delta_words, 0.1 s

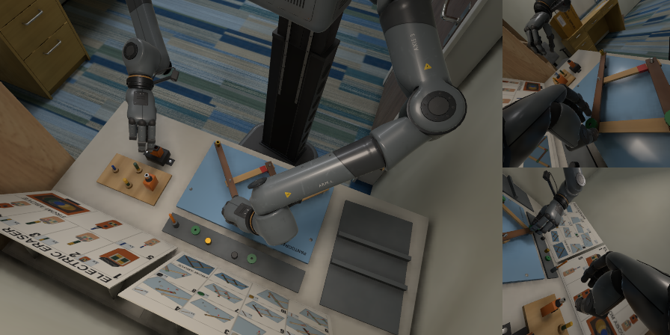R -260 706 451, -18 88 -44, 24 -39 -89, 30, tips 17 23 123, 26 70 124, 6 70 124, -13 40 67. L -3 810 279, 1 100 1, 80 0 -60, 24, tips 20 -25 123, 25 -67 124, 6 -64 123, -13 -42 58. Base. Camera 1696, 2 88 47, 100 -3 0

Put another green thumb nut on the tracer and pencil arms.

R right 0 open 1t500500500i500500500m500500500r500500499 L left 14 up 12 near 1 ccw 7 open 5t498502501i500497500m500495501r500502506 B500500500
